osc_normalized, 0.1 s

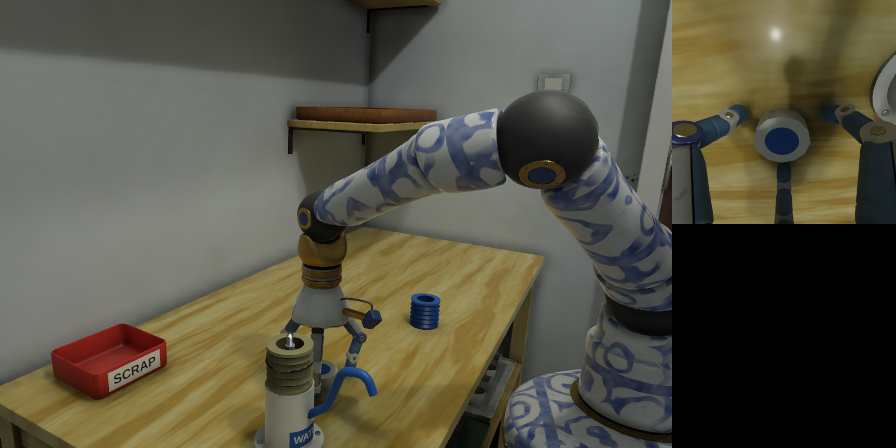R 511 48 19, 0 0 -100, 77 64 0, 87, tips 0 -51 146, 44 26 146, -45 26 147. Base. Camera 320 719 428, 24 -94 -24, -97 -26 3

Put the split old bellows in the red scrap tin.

[-0.005, -0.003, 0.031, 0.000, 0.000, 0.000, -0.23, 0.000, 0.000, 0.000, 0.000, 0.000, 0.000, 0.000, 0.000, 0.000, 0.000, 0.000, 0.000]
